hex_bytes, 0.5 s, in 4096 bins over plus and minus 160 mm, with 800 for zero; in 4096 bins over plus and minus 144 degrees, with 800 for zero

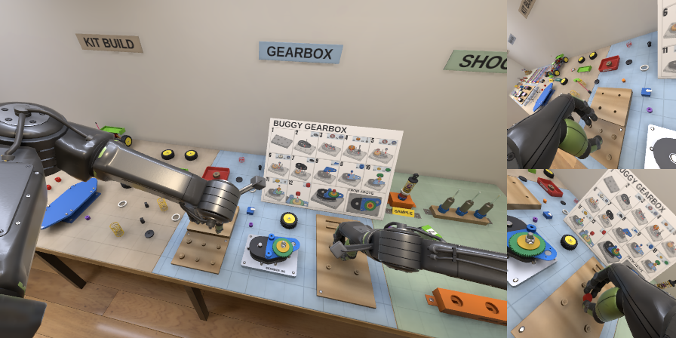R 241 562 310, -1 100 -1, -5 0 100, 10, tips 15 34 124, 24 59 125, 6 59 125, -10 42 56, -22 42 51. L -106 495 353, 2 100 -1, 58 -2 -82, 27, tips 15 -26 124, 24 -68 125, 6 -68 125, -10 -40 66, -22 -39 59. Base. Camera 624, 0 65 76, 100 0 0

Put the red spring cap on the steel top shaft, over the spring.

C4C8C058C7FF7FA7F9FFF8008008008008008008008008008008008008008008007FD7FF800800800800B8C800800800800800800800800800800800800800800800800800800
